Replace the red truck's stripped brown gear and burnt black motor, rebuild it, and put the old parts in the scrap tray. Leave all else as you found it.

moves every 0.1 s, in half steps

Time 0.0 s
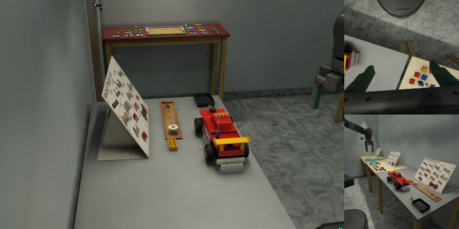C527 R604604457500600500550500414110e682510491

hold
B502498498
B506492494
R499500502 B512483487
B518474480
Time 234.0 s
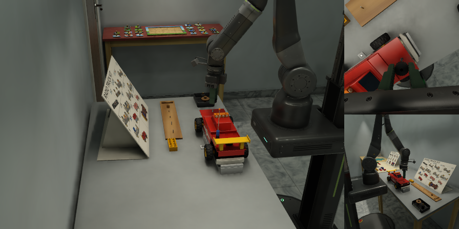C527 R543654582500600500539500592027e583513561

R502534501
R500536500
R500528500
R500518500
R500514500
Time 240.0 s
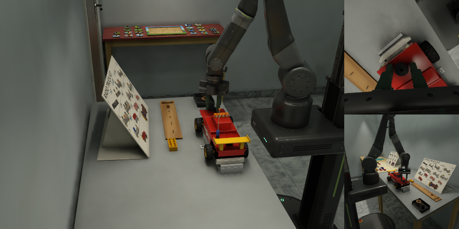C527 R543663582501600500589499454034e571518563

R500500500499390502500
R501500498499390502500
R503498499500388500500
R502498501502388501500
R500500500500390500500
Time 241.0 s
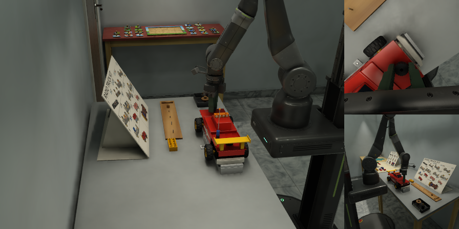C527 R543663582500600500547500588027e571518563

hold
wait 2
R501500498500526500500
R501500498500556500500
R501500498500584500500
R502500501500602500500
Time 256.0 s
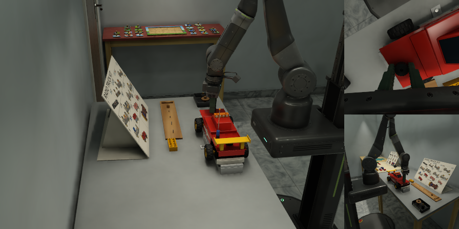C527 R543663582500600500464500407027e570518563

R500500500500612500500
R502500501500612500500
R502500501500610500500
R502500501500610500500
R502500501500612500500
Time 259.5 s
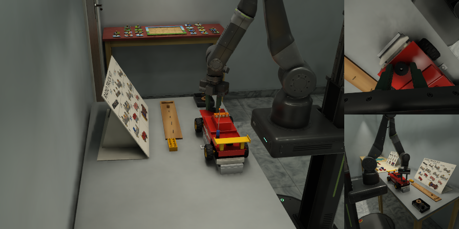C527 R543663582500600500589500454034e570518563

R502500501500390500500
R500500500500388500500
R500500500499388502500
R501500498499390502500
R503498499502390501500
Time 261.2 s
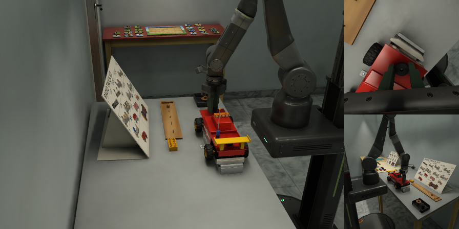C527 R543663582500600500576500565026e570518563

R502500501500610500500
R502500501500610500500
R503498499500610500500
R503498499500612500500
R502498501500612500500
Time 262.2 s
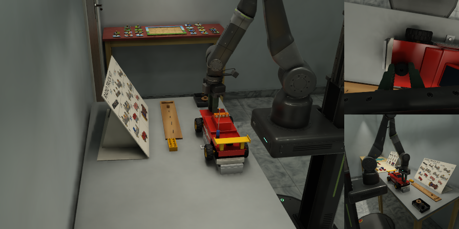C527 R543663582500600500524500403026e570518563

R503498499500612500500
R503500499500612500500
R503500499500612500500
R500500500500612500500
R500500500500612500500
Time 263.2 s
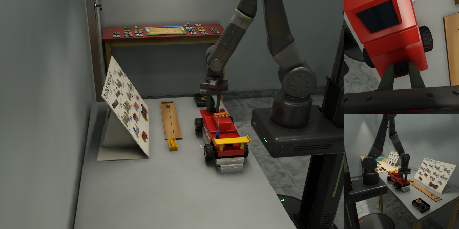C527 R543664582500600500403500522027e570519563

R500500500500612500500
R500500500500614500500
R500500500500614500500
R500498500501606498500
R500496500501572498500
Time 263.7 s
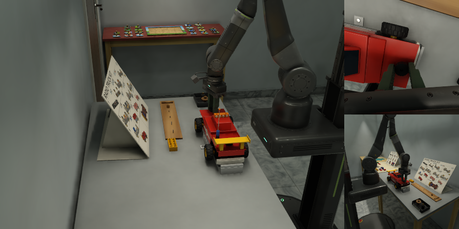C527 R543664582500600500459500591027e570519563

R500494500500532500500
R502492501
hold
R502494501500502500500
hold
R502498501500500500500
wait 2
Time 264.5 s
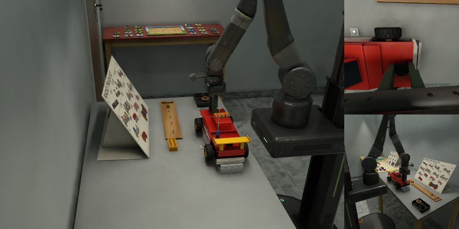C527 R543663582500600499481501598027e570518563

hold
R502498501500500500516
hold
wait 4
R501498498
R501480498
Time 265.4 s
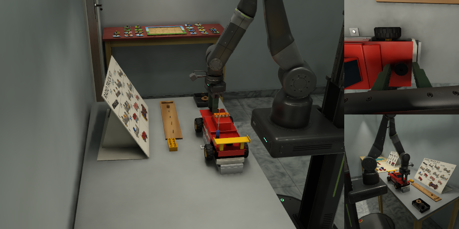C527 R543663582500600499481501598043e570518563

R502456501502500501540
R500434504502502501540
R497422510500502500540
R493416519500500500527
R490414524
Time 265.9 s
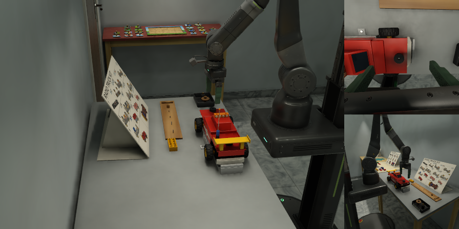C527 R542646585500600500481500598110e590512562

R490414529
R490414529
R492424525
R492436521
R494462513
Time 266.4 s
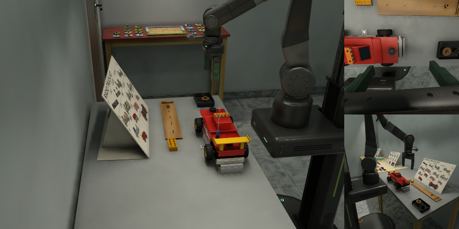C527 R540627591500600500481500598110e605509560

R498486504
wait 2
R500500500
hold
R501500494500492500460
R503502475500474500460
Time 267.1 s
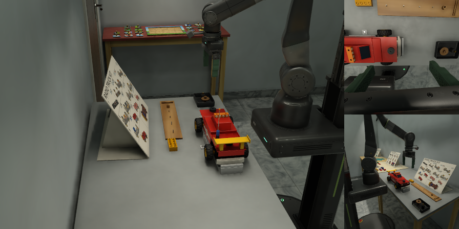C527 R539623592500600500481500598110e606509560

R507504454500452500460
R509504436500430500500
R511506423498416499460
R513508415498408499477
R515508411498402499500
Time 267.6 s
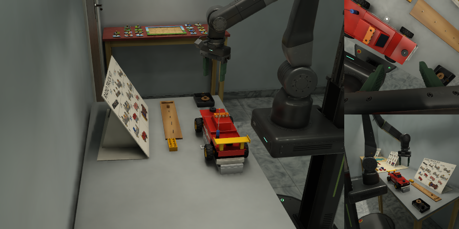C527 R541625575500600501424500566070e612509558

R516508410497400501500
R513510410497402501500
R513508410498402499500
R513508410498402499500
R513508410498402499500
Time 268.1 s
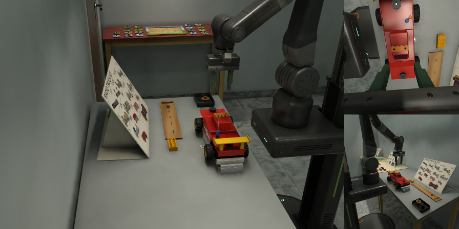C527 R545627551500600501402500480048e615509558

R513510410498400499500
R513514410498400499500
R513524410498402499500
R513538410498402499500
R513548410498402499500
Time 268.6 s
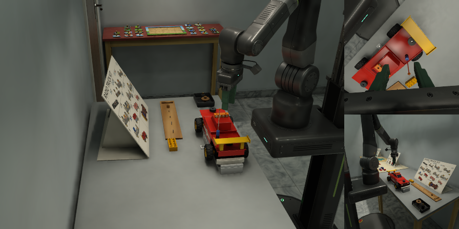C527 R548632530500600501447501415048e608509553

R513554415498406499500
R510558429498422499500
R506560456498452499500
R503552481498480499500
R502528496497494501500
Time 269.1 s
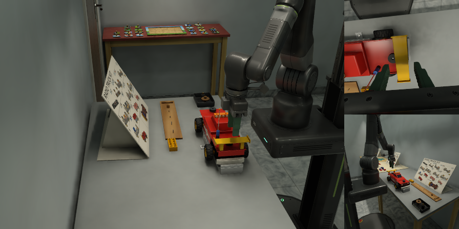C527 R551647513500600501510501401048e596512537

hold
R501500503
R499500502
hold
hold
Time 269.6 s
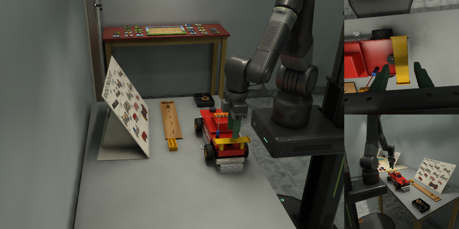C527 R551649512500600500512500401048e595513537

hold
R499500502
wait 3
R500514500500502500500
R500530500
R499534502
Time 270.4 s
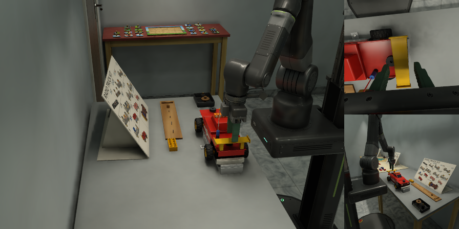C527 R551653512500600500511500401048e593514534

R499530502
R501524503
R502518501500500500472
R500508500
R500504500
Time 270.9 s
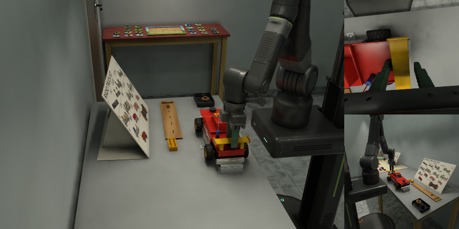C527 R550658512500600500511500401048e588516529

hold
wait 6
R501500503
hold
hold
R502500501
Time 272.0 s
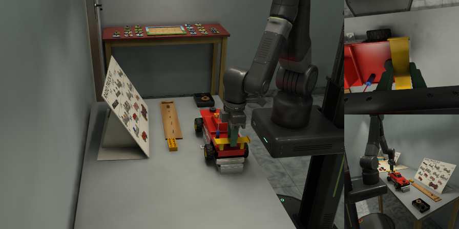C527 R550658512500600500511500401031e588516529

hold
R502498501
R502492501
R502482501
R501476503
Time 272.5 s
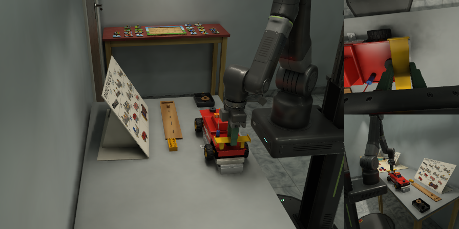C527 R551657512500600500511500401031e589515530

R501478503
R500486500
hold
hold
R501500503
hold
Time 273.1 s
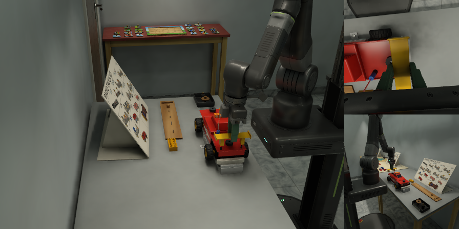C527 R551653512500600500511500401031e592514533

hold
R502506501
R502514501
R502516501
R502514501
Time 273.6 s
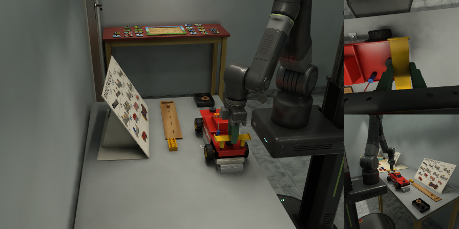C527 R551656512500600500511500401031e590515531

R502512501
R502512501
hold
hold
hold
R502504501
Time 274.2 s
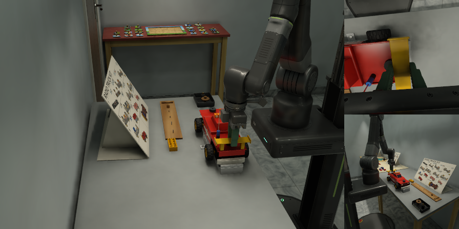C527 R551658512500600500511500401031e588516529

R502510501
R499514502
R499518502
R502518501
R502516501
R502512501
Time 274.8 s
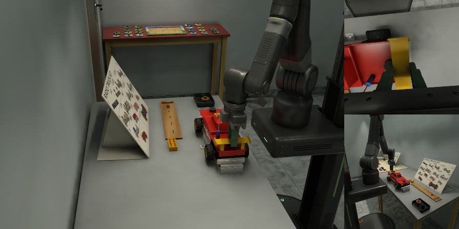C527 R551658512500600500511500401031e587516528

R502506501
R502502501
R502498501
hold
hold
R502500501
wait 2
R501502503500502500517
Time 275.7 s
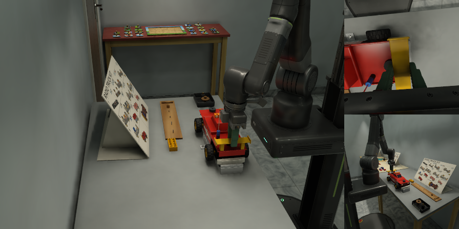C527 R551658512500600500511500401031e588516529

hold
hold
hold
R500500500
hold
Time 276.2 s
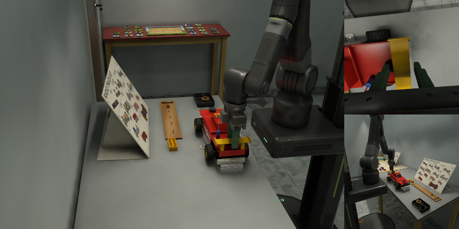C527 R551659513500600500511500401048e588516528

hold
hold
R501492503
R501478503
R499462502500498500500
R500452500
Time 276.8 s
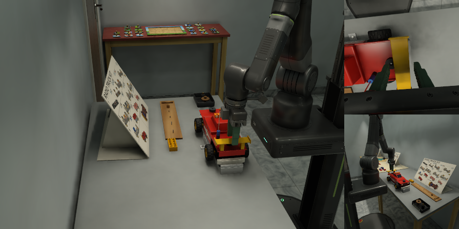C527 R551654512500600500511500401048e591514532

R501458503
R501478503
hold
hold
hold
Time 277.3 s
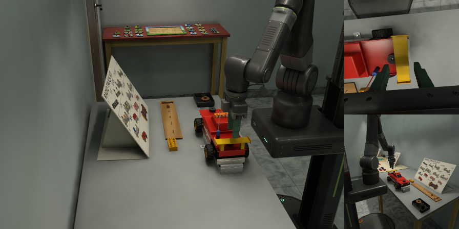C527 R551649513500600500511500401048e595513537

R502470496
R507442490500500500540
R517430475500500500540
R525434459500500500540
R530436448500498500540
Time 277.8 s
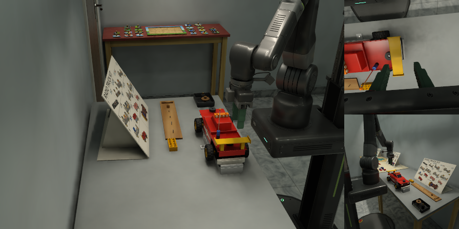C527 R554636507500600500511500401048e605510546

R530438448500498500540
R527448453501500498540
R522460464499500497522
R512476479498500499500
hold
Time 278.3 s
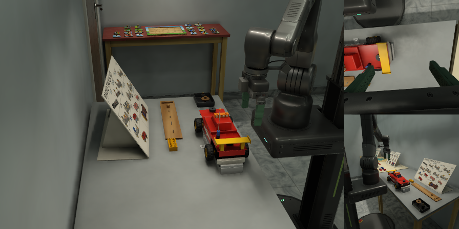C527 R560623496500600500512500401110e610509551

hold
hold
hold
hold
hold
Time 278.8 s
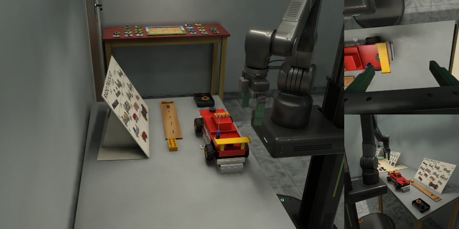C527 R560623496500600500512500401110e610509551

hold
hold
hold
hold
hold
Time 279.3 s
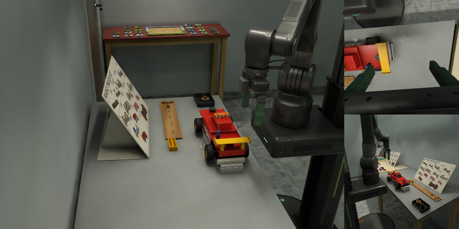C527 R560623496500600500512500401110e610509551

done
